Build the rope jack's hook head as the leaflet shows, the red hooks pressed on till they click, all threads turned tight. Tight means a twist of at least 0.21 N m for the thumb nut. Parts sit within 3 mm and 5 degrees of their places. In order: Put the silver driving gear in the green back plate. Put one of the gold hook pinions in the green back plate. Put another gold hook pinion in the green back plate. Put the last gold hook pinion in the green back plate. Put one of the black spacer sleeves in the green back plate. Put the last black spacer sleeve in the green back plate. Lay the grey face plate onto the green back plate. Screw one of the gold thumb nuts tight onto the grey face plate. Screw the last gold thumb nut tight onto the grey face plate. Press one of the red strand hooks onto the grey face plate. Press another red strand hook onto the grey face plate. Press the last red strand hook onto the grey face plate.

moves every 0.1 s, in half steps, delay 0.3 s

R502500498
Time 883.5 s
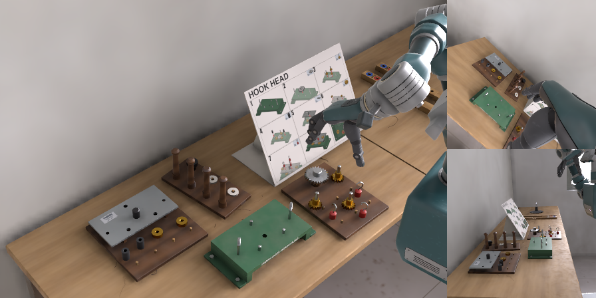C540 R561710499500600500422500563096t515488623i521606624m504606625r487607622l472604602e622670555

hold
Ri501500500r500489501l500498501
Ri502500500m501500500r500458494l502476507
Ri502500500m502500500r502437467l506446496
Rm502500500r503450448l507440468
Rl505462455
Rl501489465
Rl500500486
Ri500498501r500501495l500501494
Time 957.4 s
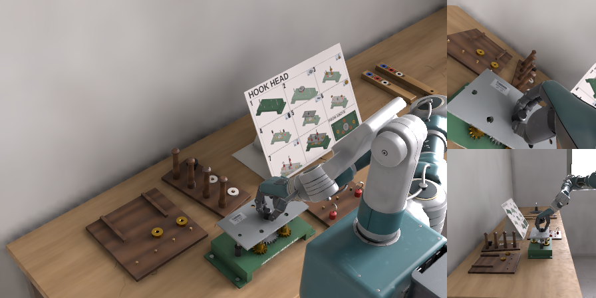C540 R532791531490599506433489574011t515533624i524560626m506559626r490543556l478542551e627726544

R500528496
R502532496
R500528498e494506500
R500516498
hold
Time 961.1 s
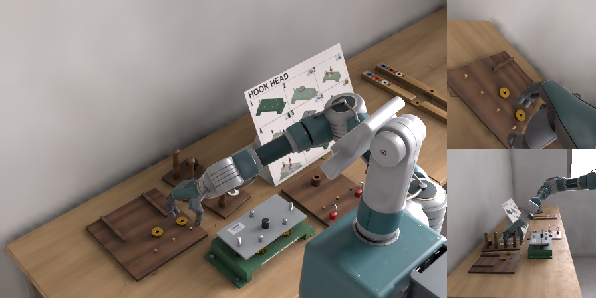C540 R477802536498600500416498555055t515511624i524582625m506582625r490540566l478539559e575728546

R476530502502496500500
R494520500
R498508498
R500502498
hold
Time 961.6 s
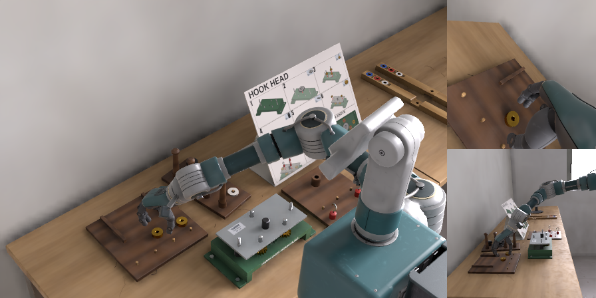C540 R460811538500600500413500549055t515511624i524582625m506582625r490540566l478539559e559734539

hold
R500506498t500507500i500495500m500495500
R502514498
R502518498i500495500m500495500
R500518498t500504500i500495500m500495500
R500516498t500503500m500495500
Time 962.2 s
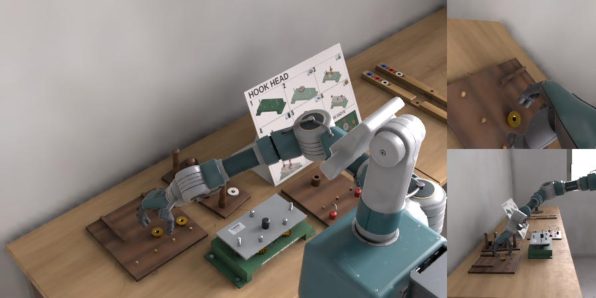C540 R460812538500600500413500549053t515513624i524581625m506581625r490540566l478539559e559735539

R500512496t500503500i500496500m500495500
R500506496t500503500i500496500m500495500
Rt500504500i500496500m500495500
Rt500504500i500496500m500495500
Rt500504500i500496500m500495500
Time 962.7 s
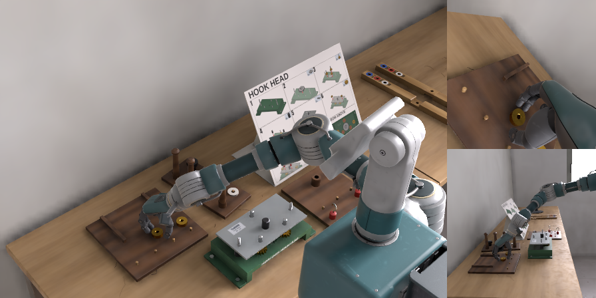C540 R460817538500600500413500549037t515520624i524573625m506572625r490540566l478539559e558737538

Rt500504500i500496500m500495500
Rt500504500i500496500m500495500
Rt500499500i500496500m500500499
Ri500496500m500500499
Rt500503499i499500500m500497499
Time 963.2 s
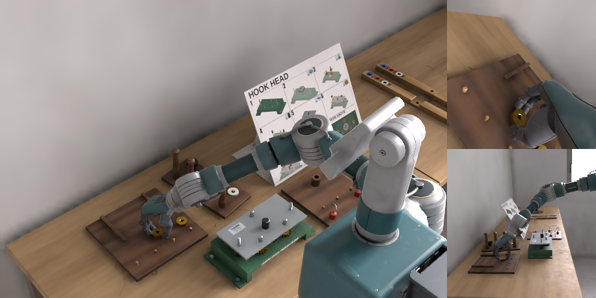C540 R460817538500600500413500549026t515525624i524567625m506566625r490540566l478539559e558738538

Rt500510498i499499499m500495499r500500499l501500499
R502498498r500500497l501501497
R502484498t500509498i500498499
R506468500t501510498i500497499m500494498r500500497l501500497
R526452500i500496499r500500497l501500498
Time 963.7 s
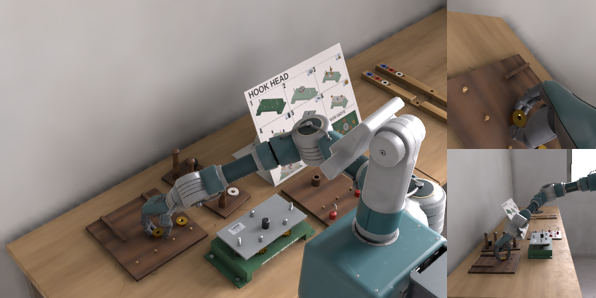C540 R460817538500600500413500549024t515525624i523564625m506564625r490540566l478539559e558737538

R554444504l500500498
R583446508t500511498m499493498r500500497l500500498
R601454508t500512497i499496499m499492497l500500498
R609462507t500514497i499495499r500501497l500501498
R611466507m500491497l500501498
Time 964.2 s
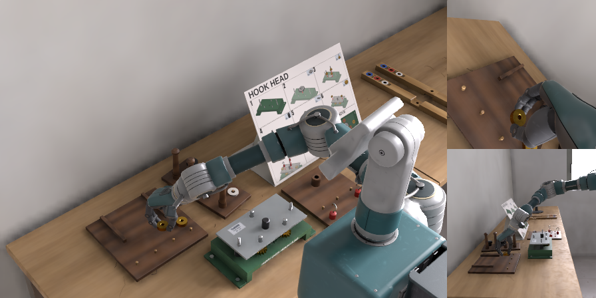C540 R466809539500600500413500548022t516527624i524564625m507564625r490540561l479540555e565732542

R611468507r500501498
R611470507r500501498l500501499
R611470509t500514496m499491496l500501499
R611470509
R613468509r499502499
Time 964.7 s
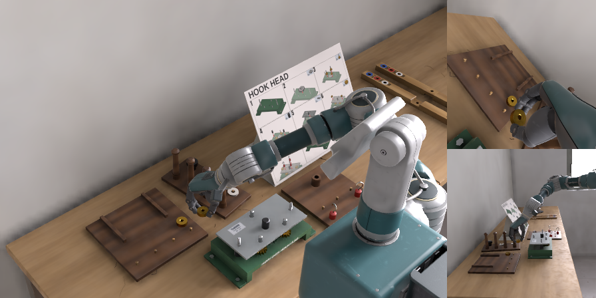C540 R493799542499600501413499549022t516527624i524564625m507564626r490541558l478540552e592725549

R613468509
R611470509
R611476507
R607488508
R597502506
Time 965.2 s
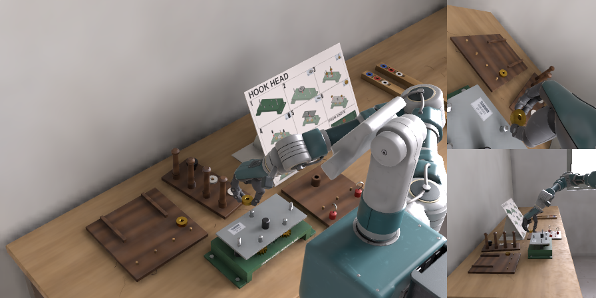C540 R523790544499600501413499549021t516527624i523564625m506564625r490543556l478542551e624720545

R565516505
R530524502
R508522499
R502512498
hold
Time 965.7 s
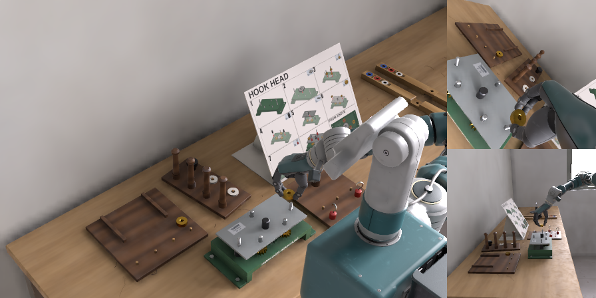C540 R547788546499600501413499549021t516527624i523564625m506564625r489543556l478542551e650721532

hold
hold
hold
R500504496502500500500
R502508496504500498500
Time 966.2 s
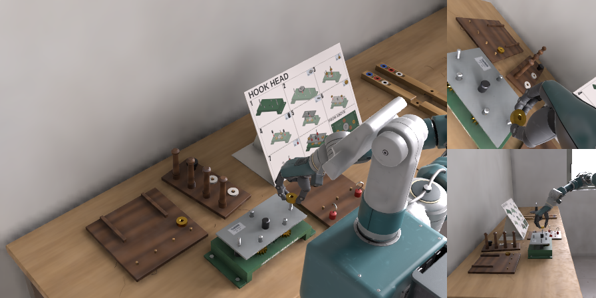C540 R549792547500600500413500548021t516527624i523564625m506564625r489543556l478542551e650722531

R502512494
R500512496502500500500
R500516496t499509498i500497499m500493497
R502520496
R500522496
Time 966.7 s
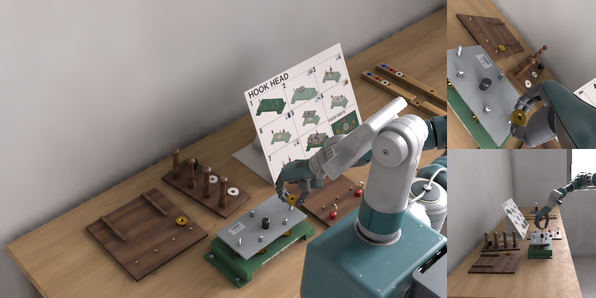C540 R550794547501600502413500548021t516527624i523564625m506564625r489543556l478542551e650722531

R500520498500502500500
R500512498500516500500t500511497
R500504496500528500500e489496511
R502500496500522500500m500491496
Rt501512497i499496499m500490496
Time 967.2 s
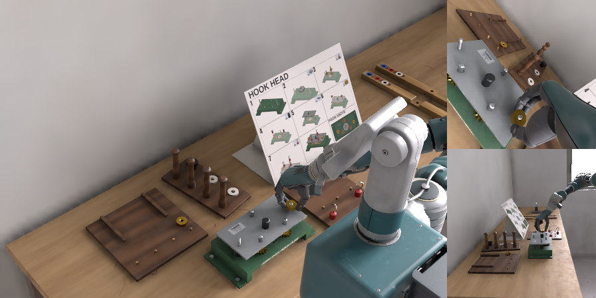C540 R549799547501600502413499550022t515527624i524564625m506564625r489543556l478542551e649723532

Rt502513497
hold
Rt501510498i499497499m499492497
R502498498498502500500t500503499i500499500m500497499
R502496498496502500500t500499500i500501500m500501500
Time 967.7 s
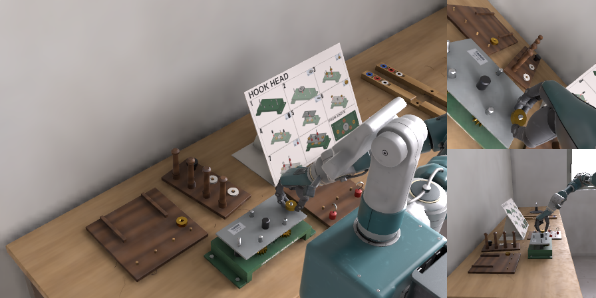C540 R549799547500600502420499560022t514527624i524564625m507564625r489543556l478542551e647722534

Rt500498500i500501500
R500498502t500498500i500502500m500501500
R496498528t500497500i500502500m500502500
R492498551t500495500i500505500m500506500r500499501l500499501
R480498526500498502500t500497500r500499502
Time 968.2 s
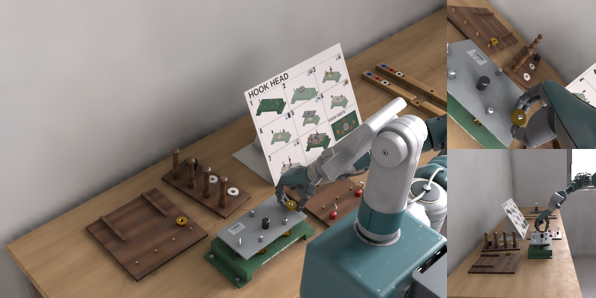C540 R550799547500600500420500561025t514526624i524566625m507567626r489543556l478542551e647722533

R470500480t501499500i500504500r500498506l501498505
R464500451t501500500r500499504l501499504
R467498440t508503500r501497504l501498504
R499498430t514508501r500499505l501499503
R539498433t513513500
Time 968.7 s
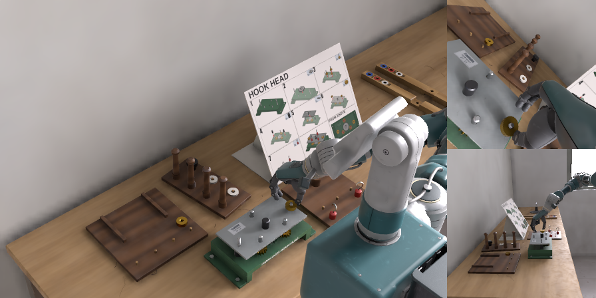C540 R546799551500600500420500560040t505517624i524572625m507572626r490541560l478540554e644722535

R560500475t503504500r500501503
R556500526t498500500l500500501
R549500558
R544504571m496490498l500501501
R503504564m497485497
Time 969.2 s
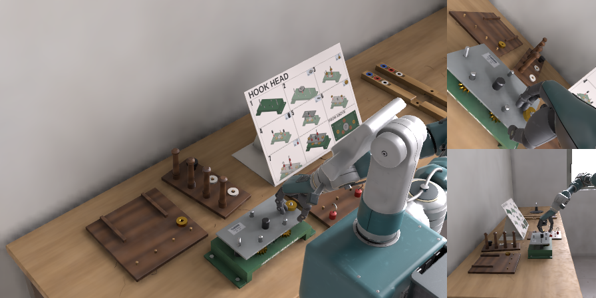C540 R551799539499600500419499559037t518523624i524572625m509577627r490540565l479538558e648723533

R451500546i497488499m499495498
R430498507i499496500m500501500e434492553
R444498470i499500500e454496532
R462496451i500501500e468500521
R469498442t508503500
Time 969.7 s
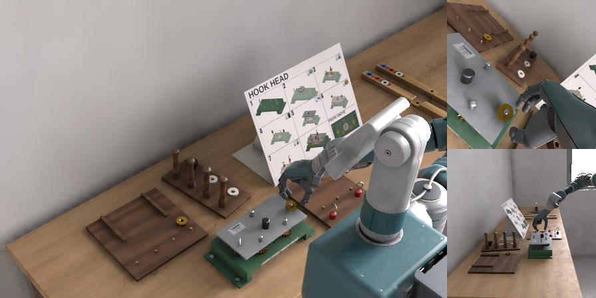C540 R551799554499600500420500560034t515521624i524571625m506570624r490540566l479539559e650723532

R499496432t514509500
R537498435t511512499
R562500477t503504500
R558500526t499500500
R549502556t497498501
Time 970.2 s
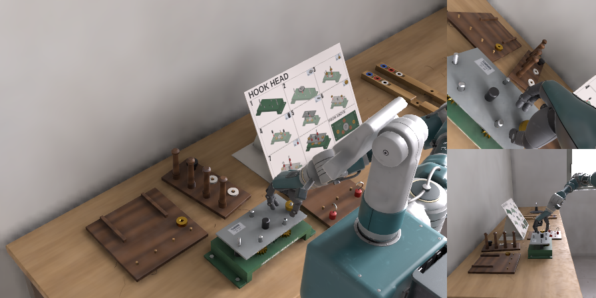C540 R545799541500600500420500560036t516521624i524572625m506572625r490540566l479539559e642723537

R544504571m497489498
R503504566m497485497
R452502548i497489499m499494499
R430498507m499500500
R445498470i500499500m500502501
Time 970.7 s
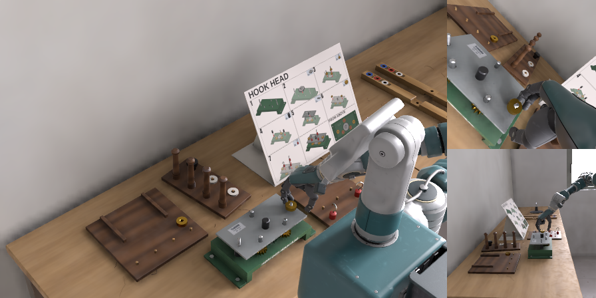C540 R556799550500600500420500559039t515521625i525578626m507573625r490540566l479539559e654723528

R462496451i500501501e468496523
R469496442t508503500i500501500e467496519
R499496432t514509500e504500498
R539498437t511512499e544504470
R562500477t502503500e565504453
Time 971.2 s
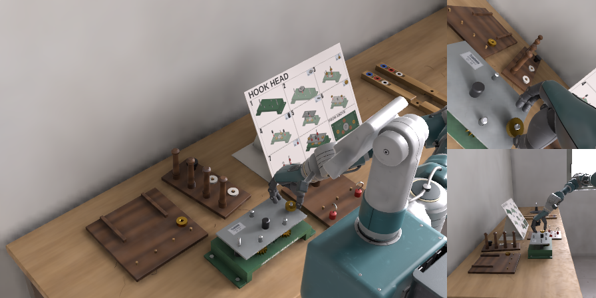C540 R545799548500600500420500560045t504512624i523572626m506572625r490540566l479539559e643723536

R556500528t498500500
R549502558
R544504573t498499500m497491498
R503504564m497486497
R451502546i498489499m499495498
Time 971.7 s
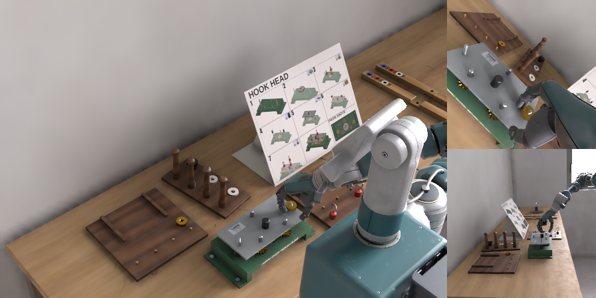C540 R552799542499600500419499558041t516522624i524573625m510584627r490540566l479539559e650723531

R430498507i500497500m500499500
R446498472m501502501
R462498453
R469498442t509503500
R500496430t514508501
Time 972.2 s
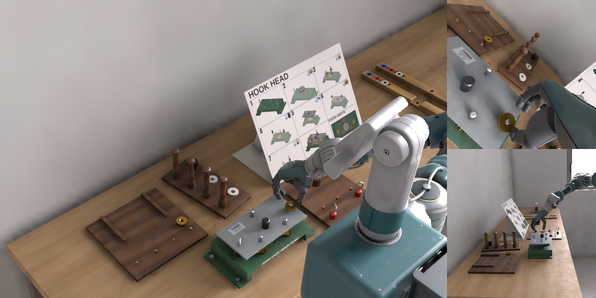C540 R549800553500600500420500560034t515521624i524571625m506570624r490540566l479539559e646723534

R537496435t513513500
R560500477t503504500
R556500528t499500500
R549502558t497498500
R544504571m496491498
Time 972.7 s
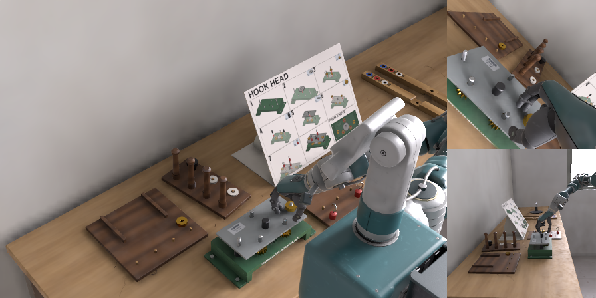C540 R548799539500600500420500560034t518523624i524572625m507572625r490540566l479539559e645724535

R503504564m497486497
R453502546i497489499m499495499e443496547
R431498509m500499500
R446496474i499500500m500502500
R462498451i500501500m500502500
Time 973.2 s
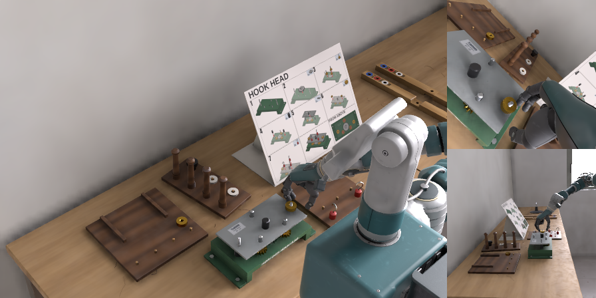C540 R554800552499600500420500560035t516521624i524573625m506571625r490540566l479539559e653723529

R469498442
R500498430t514509501
R539498435t512513500
R560500477t503504500
R556500528t498500500
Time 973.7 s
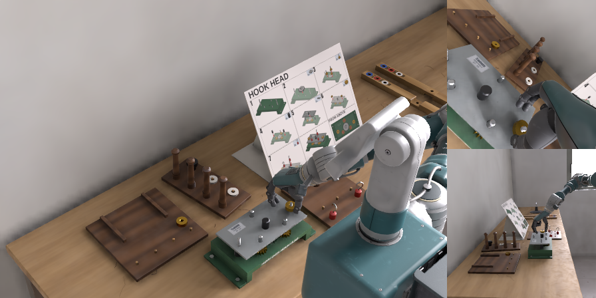C540 R544800547500600500420500560045t508512624i523572625m506572625r490540566l479539559e642723537

R549502558t497498500
R544504571m497490499
R503504564t499499500m497485498
R451500546i497489499m499495499
R431498509i499496500m500501500e434496551
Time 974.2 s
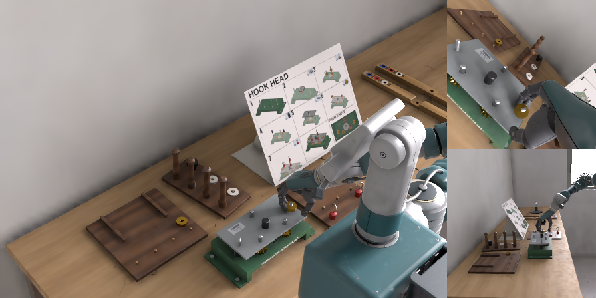C540 R553799544499600500419499558043t516522624i525577626m508584627r490540566l479539559e652723529

R446498472i500499500e454496532
R462496453i501501500
R469498442t508504500
R500496430t514509500
R537498433t512513500
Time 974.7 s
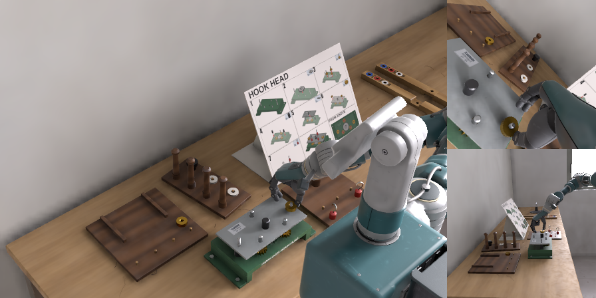C540 R546800551500600500420500560040t505517624i523571625m506572625r490540566l479539559e644723536

R560500477t503504500
R556500528t499500500
R549500558t497498500
R545504567m497490498
R507506534m497485497
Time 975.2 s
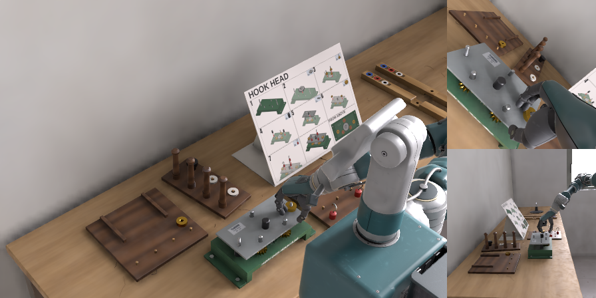C540 R550800539499600500420499560034t518524624i524572625m507573625r490540566l479539559e648724533

R459502493i496488499m499495499
R450498480i498490499m500501500
R473498486i499493499
R494498494i500499500
Ri501503500
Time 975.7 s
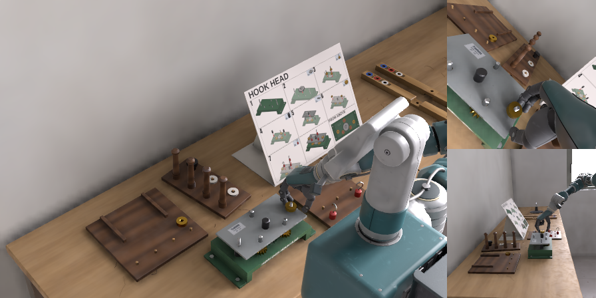C540 R553800548499600500420500560036t515522624i524575625m506570625r490540566l479539559e651724531

R500498504
R496498530
R490498551
R480498524
R470498480500500500500i500500501e473496518
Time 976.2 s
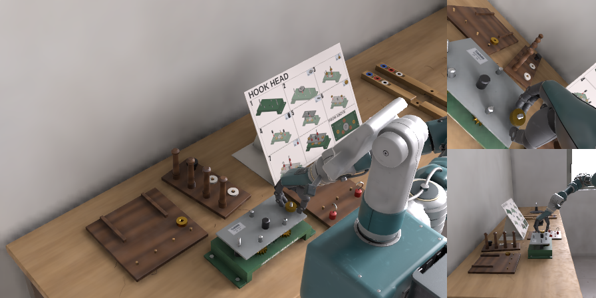C540 R550800548500600500420500560035t515522624i524572625m506572625r490540566l479539559e648724533

R466498453
R467498440t508503500
R498498426t514507501
R535496429t516513501
R560500475t504505500
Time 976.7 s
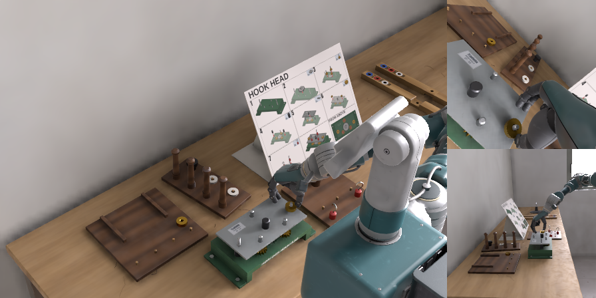C540 R545800549501600500420500560044t501513623i524572626m506572625r490540566l479539559e643723536

R556500526t499500500
R549502558
R545504567m497491499
R509504537t499499500m496484498
R469504512i494492499m498486498
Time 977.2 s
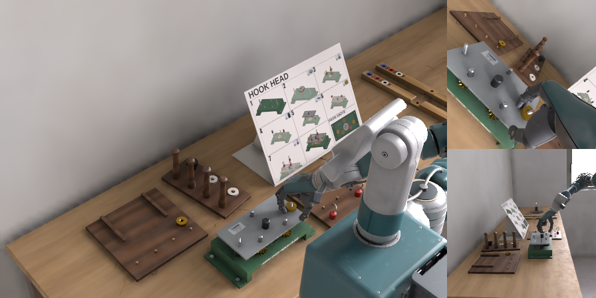C540 R551799540499600500419499558038t517523624i524572626m510581626r490540566l479539559e650724531

R455500486i496489498m499497499
Ri498493498m500502500
Ri500499500m501504501
Ri501502501
Rm500501500
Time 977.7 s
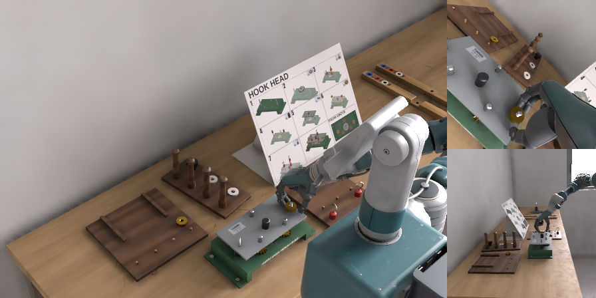C540 R550800547500600500420500560033t515521624i523571625m506569625r490540566l479539559e649724533

hold
R498500498i500501500
R498500498
R498500498
hold
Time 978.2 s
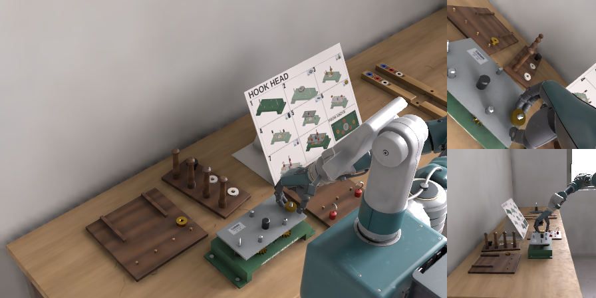C540 R550800547500600500420500560035t515521624i524572626m506572625r490540566l479539559e648724533

hold
Rt500503500i500497500m500498500
R502500496500502500500t500505500i500495500m500495500
Rt500505500i500495500
Rt500505500i500495500m500495500
R500498498500502500500t500499500i500495500m500495500
Rt500499500i500495500m500495500
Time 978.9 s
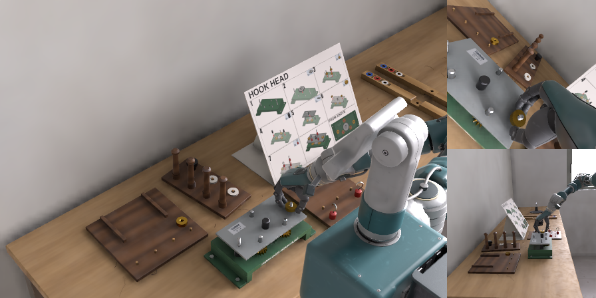C540 R549800547500600500420500560033t515523624i524571625m506571625r490540566l479539559e647724533

Rt500502500i500499500m501500500
R500500496500504498500t501514497i499495498m500496498r500500499l500500499
R500500496500524498500t502525492i498490496m499491495r500500497l500500497
R500498496502544500500t503530489i498485495m499486494e475502516
R500498498502556500500i498485495r500500497l501501497
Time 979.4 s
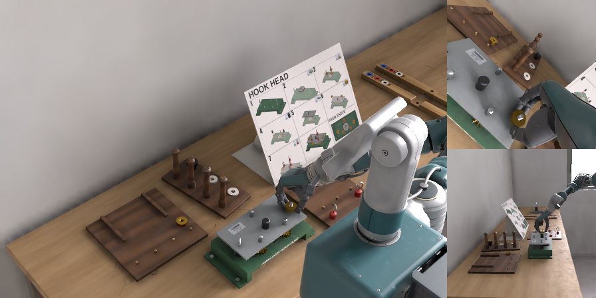C540 R549800547500600500421500561025t515524625i524564626m506564626r490540566l479539559e647724533

R500498500502560500500t506528490i498485495m500485494r500500497l501501498
R502498500500562500500l501501498
R504498500500564500500t509528490i497488496r500500497l500500498
R504498500500564498500m498483493l500500498
R506498500500564498500t512528489m497482492r500501497l500500498e438508525
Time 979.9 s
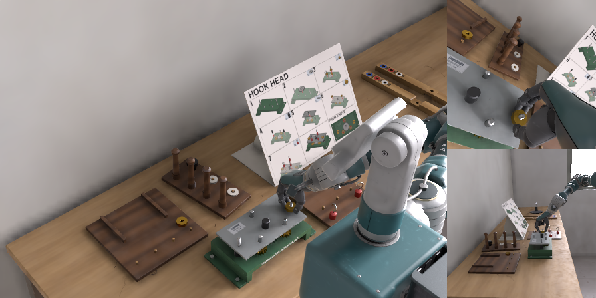C540 R549800547500600500444500583020t511528624i524562625m507565625r490540562l479540556e640725538

R508498499500564498500
R508498499500562498500t514528489i498491496r500501498l500501498
R510498497500542496500
Rt516528489i497490496r499501499
hold
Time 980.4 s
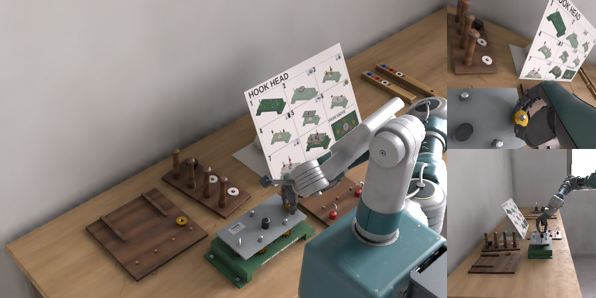C540 R548800547499600500495500600019t509529624i524560625m507566626r490541558l479540553e625728544

R508498499
Rt513521493i497491497m500486494r500501499
Rt505507498i499497499m500495498r500501500
R508498499500504498500t500499500i500501500m500501500r500499500
Rt500499500r500499500
R506496498500504500500t500499500i499502500m500503500
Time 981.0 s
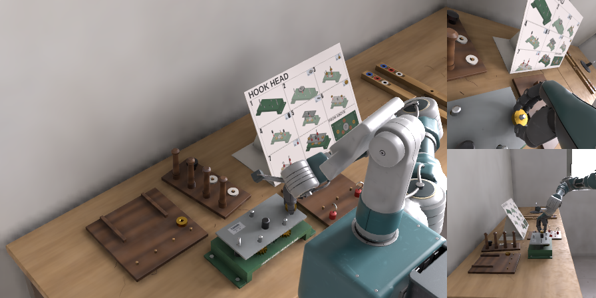C540 R549800547499600500518500598018t509530623i525561625m505566625r490542556l478541551e621729546

R500486496t500499499m500503500
R496474496500498500500t501495500i500505500m500506500r500500502l500499501
R487456493500494498500t504490501i500513500m500510500r500499504l501498503
R473444490500492498500t505486501i499517500m501514500l500498505
R442456482500490500500m501510500r500499506
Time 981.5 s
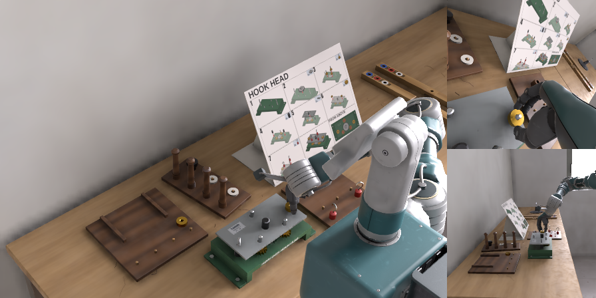C540 R550799547500600500520500598025t508526623i525564625m505568625r490542556l478541551e621729546

R414480477500486500500t503494500i499506500m501504500e417492517
R400502474500484500500r500500504l501500502
R398514474500482500500r500500502
R400522478500482500500r500500502l501500502
R399524486500482502500l500500502
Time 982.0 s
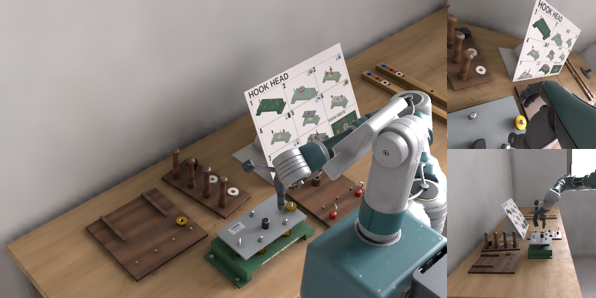C540 R539789544500600500512500599055t514512624i524582625m506583625r490540563l478539556e611726548

R397524494500482502500
R398524500500482502500l500500501
R400524510500482500500
R401524518500482500500
R402528524502482502500
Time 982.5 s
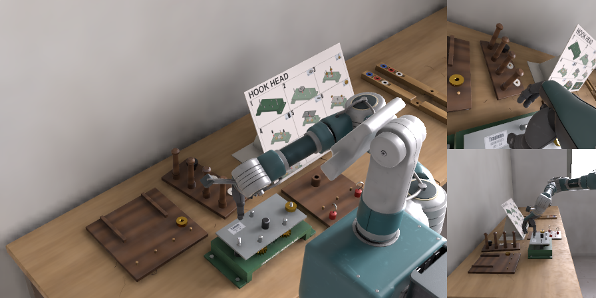C540 R512795540500600500496500600056t515511624i524582625m506582625r490540566l479539559e587729549

R406532523502482502500
R418542523500484502500
R433548519500486502500
R461544511502490502500
R484534503
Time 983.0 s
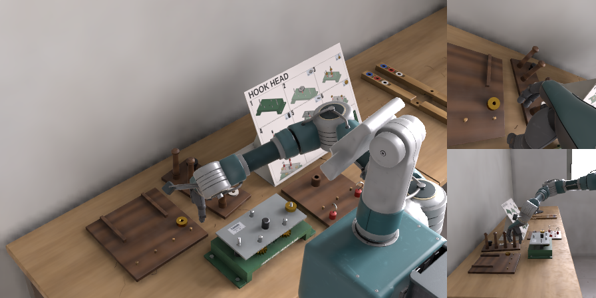C540 R486802545501600500480501598056t515511624i524582625m506582625r490540566l479539559e568732544

R498520502
R500510500
hold
hold
hold
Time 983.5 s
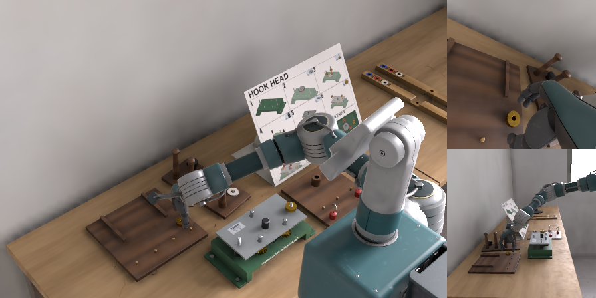C540 R476812548501600500473500596056t515511624i524582625m506582625r490540566l479539559e561737540

hold
hold
R502498498
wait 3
R500504496t500505500i500495500m500495500
R500512496
R500518496t500505500i500495500m500495500
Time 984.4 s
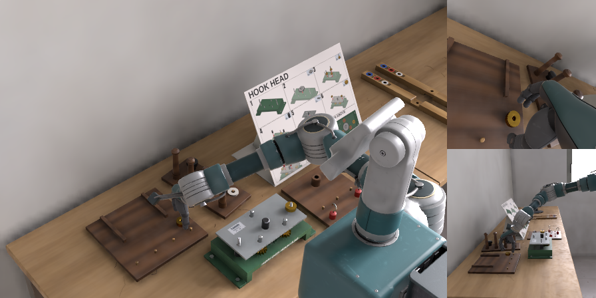C540 R477812549500600500473500596056t515511624i524582625m506582625r490540566l479539559e561738540

R500518498t500504500i500495500m500495500
R500514498t500504500i500495500m500495500
R500510496i500495500m500495500
R500506496t500504500i500495500m500495500
Rt500504500i500495500m500495500
